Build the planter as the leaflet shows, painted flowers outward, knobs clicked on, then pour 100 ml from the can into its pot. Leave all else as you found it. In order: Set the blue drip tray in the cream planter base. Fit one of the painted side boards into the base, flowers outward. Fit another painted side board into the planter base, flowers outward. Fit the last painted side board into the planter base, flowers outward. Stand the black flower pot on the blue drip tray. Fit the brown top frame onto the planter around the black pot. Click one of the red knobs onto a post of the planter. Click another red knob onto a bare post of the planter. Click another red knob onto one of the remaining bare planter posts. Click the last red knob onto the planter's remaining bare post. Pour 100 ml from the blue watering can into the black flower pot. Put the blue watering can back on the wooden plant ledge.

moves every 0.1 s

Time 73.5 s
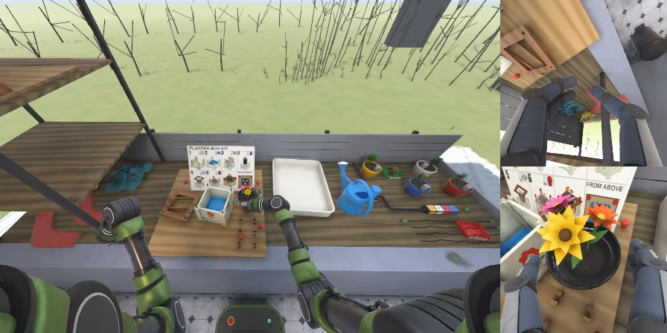C546 R499696383467562571591500542126t500425645i512574647m488574647e551656266 L376667321474591531433506426020t500519645i512482647m488482647e440659253 E500546

hold
R500502501
hold
hold
hold
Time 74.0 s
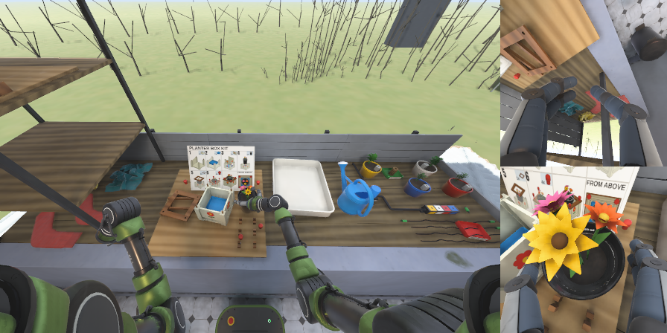C546 R498698384467562571591500542126t500425645i512574647m488574647e551656268 L376667321474591531433506426020t500519645i512482647m488482647e440659253 E500546

Rt500505500i500495500m500495500
hold
Rt500505500
Rt500504500i500496500m500496500
Rt500505500i500496500m500496500
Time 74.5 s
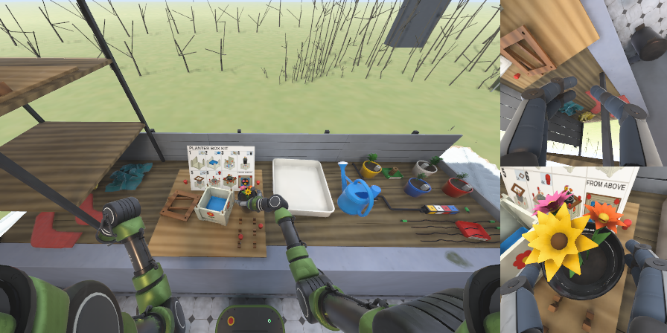C546 R498698385467562571591500542119t500431646i512567647m488567647e551656268 L376667321474591531433506426020t500519645i512482647m488482647e440659253 E500546

Ri500496500m500496500
Rt500504500i500496500m500496500
Rt500504500i500496500m500496500
Rt500502500i500496500m500496500
Rt500499500i500496500m500496500
Ri500496500m500496500
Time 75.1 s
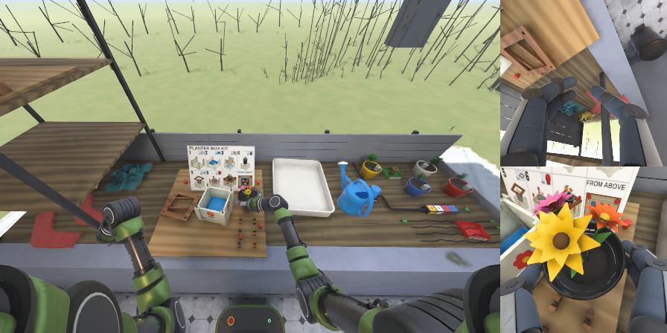C546 R498698385467562571591500542108t500436646i512561647m488561647e551656268 L376667321474591531433506426020t500519645i512482647m488482647e440659253 E500546

Ri500501500m500496500
Rt500505501i500498500m500498500
Rt500515502i500491501m500492501
Rt500524502i500483502m500484502
Rt500524502i500482502m500481502
Rt500524501i500479501m500479501
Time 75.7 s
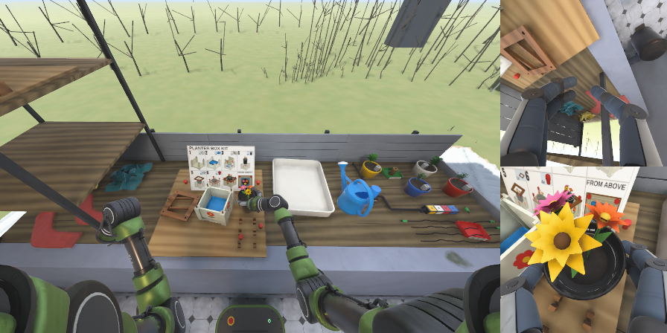C546 R498698384467562571591500542102t500440646i512560647m488559647e551656268 L376667321474591531433506426020t500519645i512482647m488482647e440659253 E500546

Rm500478501
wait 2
R500487499
R498474499
R494455499501498500500
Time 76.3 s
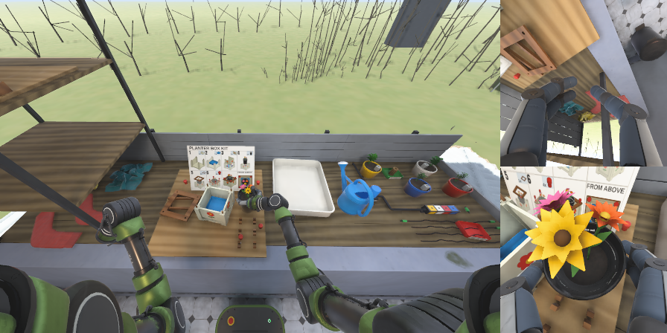C546 R498696384467562571591500542102t500440646i512560647m488559647e551656267 L376667321474591531433506426020t500519645i512482647m488482647e440659252 E500546

R490440498501496500500
R484430497500494500500
R480424497500493500500
R476422497500492500500
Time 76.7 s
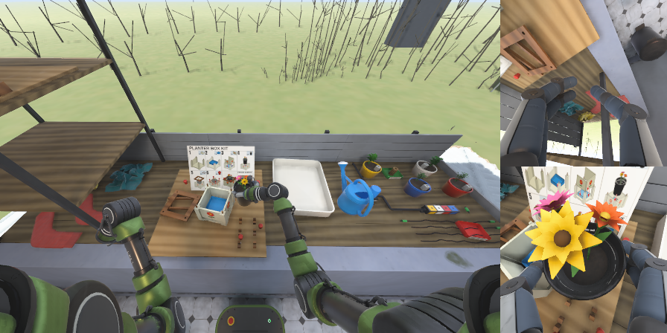C546 R492674384463562569588500547102t500440646i512560647m488559647e550655270 L376667321474591531433506426020t500519645i512482647m488482647e440659253 E500546

R472424496500492500500
R463429495500491500500
R453439494500491500500
R441459493500491501500
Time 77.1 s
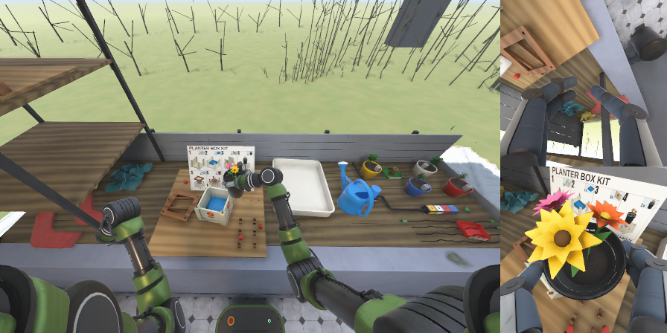C546 R483655383457562566584500554102t500440646i512560647m488559647e545652279 L376667321474591531433506426020t500519645i512482647m488482647e440659252 E500546

R432481492500491501500
R431502491500492501500
R436515492500493500500
R452521493500494500500
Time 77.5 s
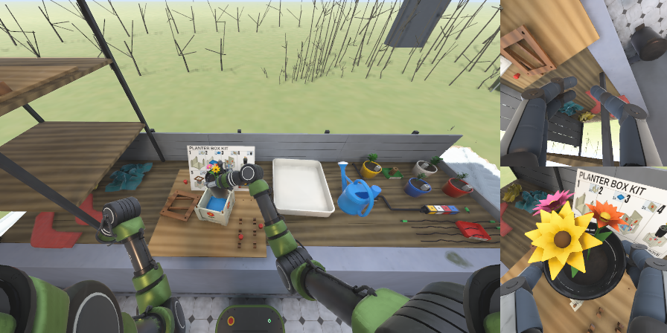C546 R459653381451562561578500562102t500440646i512560647m488559647e537648284 L376667321474591531433506426020t500519645i512482647m488482647e441659252 E500546

R468521495
R484515496
R494508497
hold
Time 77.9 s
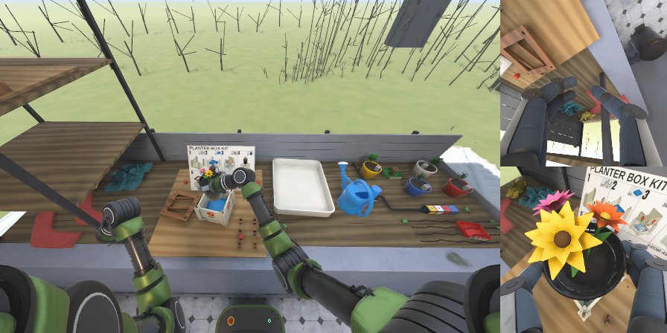C546 R453658380450562560577500564102t500440646i512560647m488559647e534647284 L376667321474591531433506426020t500519645i512482647m488482647e441659252 E500546

hold
hold
R501506498501500501500
R500515498502500501500
